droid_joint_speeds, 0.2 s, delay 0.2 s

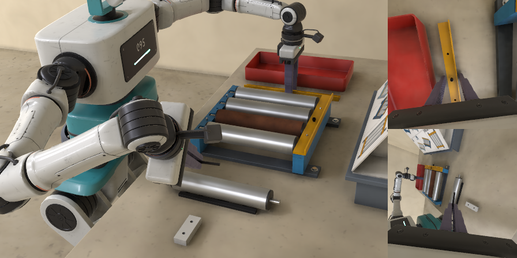R joints 65 77 -38 88 -51 104 -156, 400 -346 235, 0 71 -71, 0 -71 -71, 5. L joints 81 68 -84 91 87 -88 16, 467 422 14, 0 0 -100, -12 -99 0, 42. Torso joints 280. Base. Camera 677 -1054 755, -31 80 -51, 95 32 -8

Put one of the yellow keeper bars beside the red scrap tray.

[0.00, 0.00, 0.00, 0.00, 0.00, 0.00, 0.00, 1.00, 0.06, 0.01, 0.04, 0.01, 0.02, -0.09, 0.00, 0.65, 0.000, 0.000, 0.000, 0.00]
